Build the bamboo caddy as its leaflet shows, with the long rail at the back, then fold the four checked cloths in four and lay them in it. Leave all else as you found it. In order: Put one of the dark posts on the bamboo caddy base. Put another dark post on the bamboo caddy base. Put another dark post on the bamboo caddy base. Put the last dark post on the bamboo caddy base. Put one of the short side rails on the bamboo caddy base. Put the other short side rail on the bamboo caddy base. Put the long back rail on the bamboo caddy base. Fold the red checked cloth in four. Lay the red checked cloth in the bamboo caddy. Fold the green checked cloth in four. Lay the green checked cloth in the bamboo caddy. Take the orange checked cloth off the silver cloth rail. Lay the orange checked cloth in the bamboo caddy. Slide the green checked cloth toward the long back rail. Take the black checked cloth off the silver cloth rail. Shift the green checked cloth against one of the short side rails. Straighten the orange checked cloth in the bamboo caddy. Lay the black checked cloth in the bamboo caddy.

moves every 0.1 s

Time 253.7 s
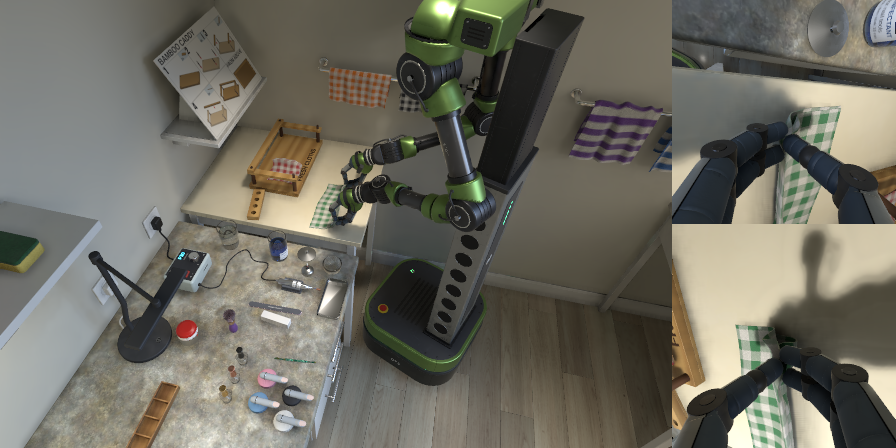C547 R517793579462592510590540480000t500490645i512505647m488505647e636728592 L505794530462592510410461520000t500508645i512495647m488495647e592712460

R517517496501500505500 L516516496502500505500
R514514497 L513513497501500504500
R511511498501500503500 L510510498501500503500
L507506498
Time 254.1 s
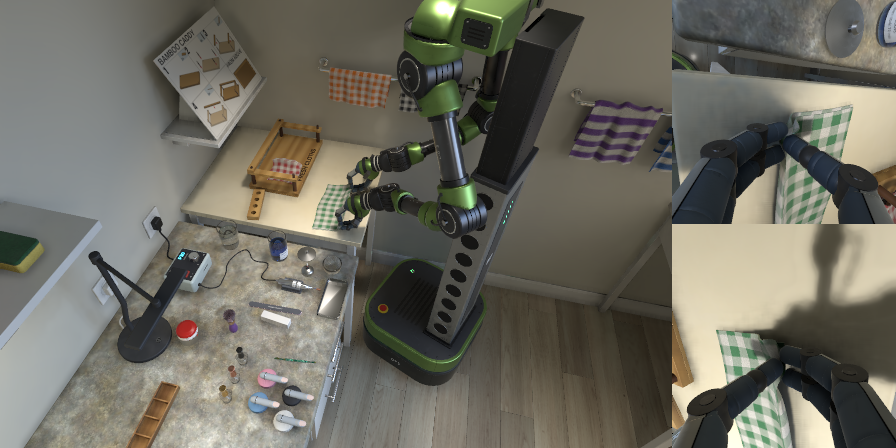C547 R522798578457590511587544480000t500490645i512505647m488505647e639727594 L510798528457590512412456519000t500508645i512495647m488495647e584711454

R504504499 L504503499
hold
hold
hold
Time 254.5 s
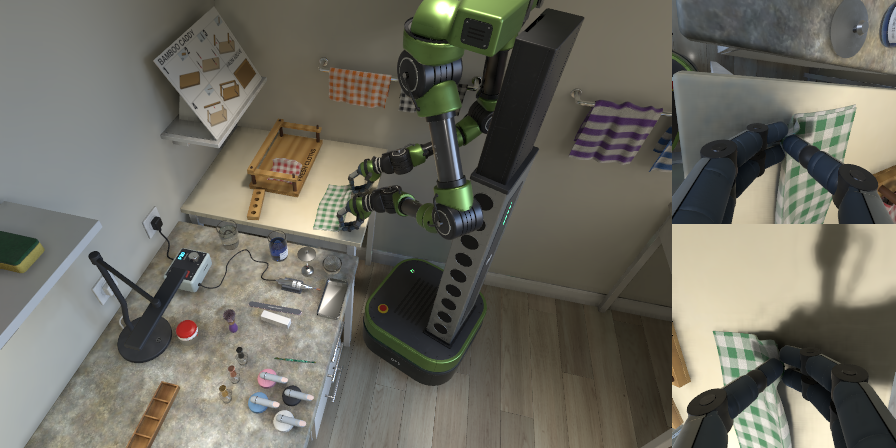C547 R523800578456589512587546480000t500490645i512505647m488505647e639727594 L511800528456589512413455519000t500508645i512495647m488495647e582711452

R501500501t500512495 L501500500499499501500
R502499501t500509496i500495497m500493496 L501499500t500492496i500507496m500506497
R503499501t500500499i500503499m500503499 L502498500t500501499i500497498m500497499
R503498501t500498500i500505500m500505499 L502497499t500503500i500496499m500496500
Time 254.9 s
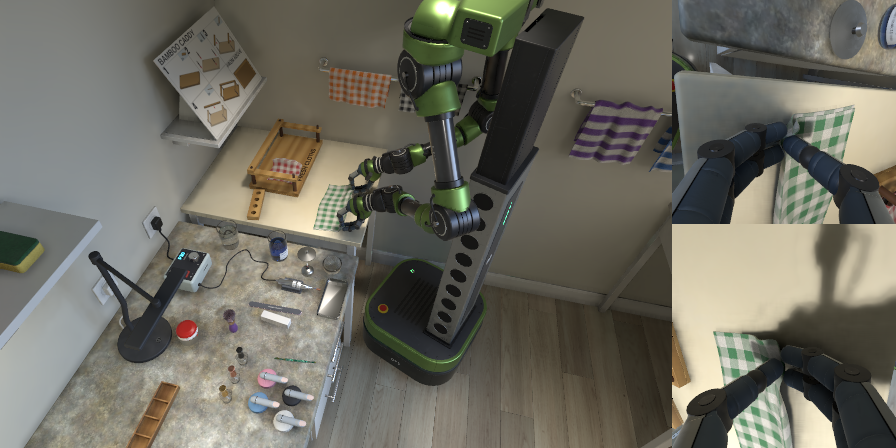C547 R523799578456589512587546480000t500491645i512506646m488506647e640727594 L512800528456589511413454519000t500508645i512494647m488494646e580711452

R503497500t500491501i500512500m500512500 L503496499t500511501i500488500m500488501
R503495500t500495500i500506500m500507500 L504496499t500506501i500493501m500493501
R504494499t500492500i500509500m500510500 L504495499t500509500i500490500m500491500
R505494499500499499500t500497500i500504500m500504500 L505495499t500503500i500496500m500497500
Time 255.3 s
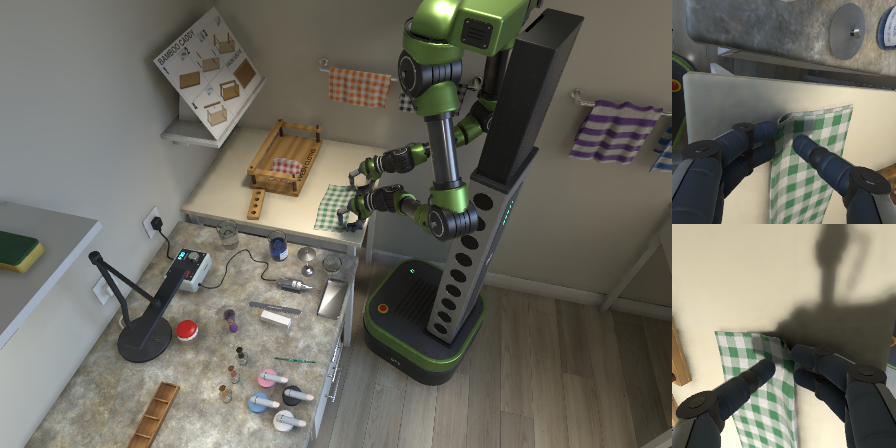C547 R525798578456589512587546480017t500482645i512516646m488517646e641727595 L513798528455589511413454519017t500518646i512483646m488484647e578711450

R506494498t500494500i500507500m500506500 L506494499500500499500t500506500i500494500m500494500
R506493498499500497500 L507493499499500497500m500496500
R506490499498500496500t500495500i500505500m500505500 L507490499498500495500t500505500i500495500m500495500
R506487499498500493500m500503500 L506487499498500493500i500497500
